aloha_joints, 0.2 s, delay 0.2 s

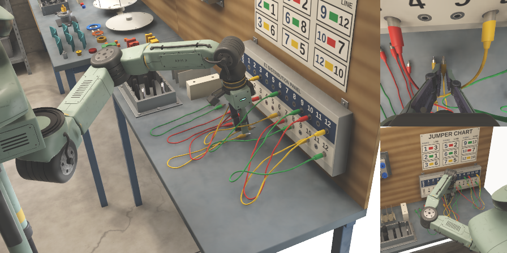R joints -48 100 79 97 -96 -94 -42, 770 -16 62, 13 -2 -99, -15 -99 0, 11. Torso joints 605. Base. Camera 177 -955 829, 34 75 -56, 88 -46 -9
[-0.844, 1.738, 1.381, 1.699, -1.672, -1.635, -0.726, 0.09, 0.605, 0.000, 0.000, 0.000]

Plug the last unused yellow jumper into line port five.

[-0.806, 1.815, 1.276, 1.557, -1.789, -1.716, -0.700, 0.00, 0.606, 0.000, 0.000, 0.000]
